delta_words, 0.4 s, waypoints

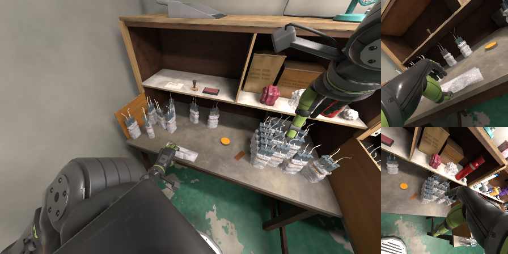R 257 204 231, 0 100 0, 68 0 74, 96, tips 15 -12 123, 21 106 124, 4 106 125, -13 107 122, -28 104 102. L -80 580 386, 21 78 59, -24 63 -74, 47, tips 15 -14 125, 21 -76 126, 4 -76 126, -13 -76 122, -28 -77 111. Camera 1417, 0 69 72, 100 0 0

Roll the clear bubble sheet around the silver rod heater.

R right 0 L right 8 up 19 away 16 tipnear 14 cw 1 tipleft 5 open 49t500527498i500471499m500469499r500470499l500473492
